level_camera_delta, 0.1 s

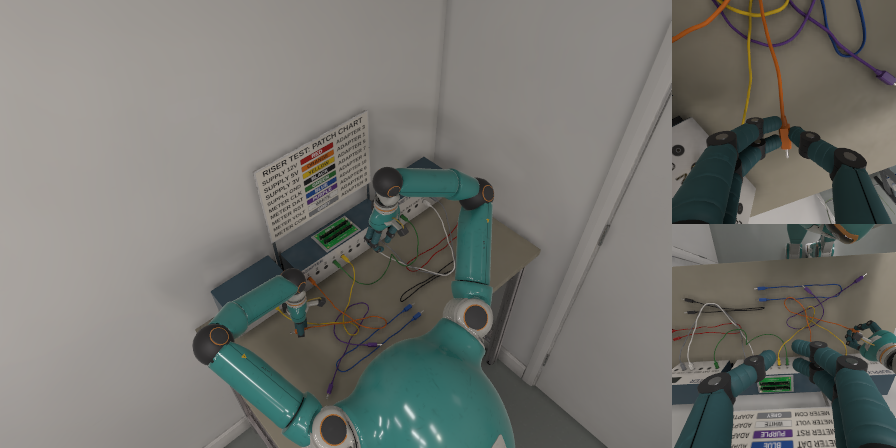R 47 1077 915, -5 100 6, -78 0 -62, 17, tips 0 -17 145, 12 16 146, -12 17 147. L -209 1360 828, -3 100 -1, 13 -1 -99, 5, tips 0 13 144, 12 -11 146, -12 -9 146. Base. Camera 2305, -6 74 68, 100 8 0

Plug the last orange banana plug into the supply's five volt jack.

R500500500500500500499t500500500i500500500m500500500 L479500509500529500495t500483492i500513494m500515493
